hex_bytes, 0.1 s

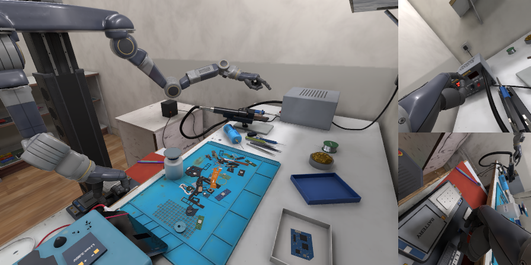R -261 431 414, 17 96 -23, 58 9 81, 5, tips 17 33 107, 18 61 107, 6 43 74, -10 40 66, -21 39 59. L 303 278 994, 45 87 -20, -79 50 36, 0, tips 33 -78 94, 29 -110 121, 5 -41 64, -9 -37 58, -22 -37 54. Base. Camera 1149, -2 45 89, 100 4 0

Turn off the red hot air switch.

80180381E800800800F3B800800800800800800800800800800800800800800800800800800800800800FFF800800800800800800800800800800800800800800800800800800
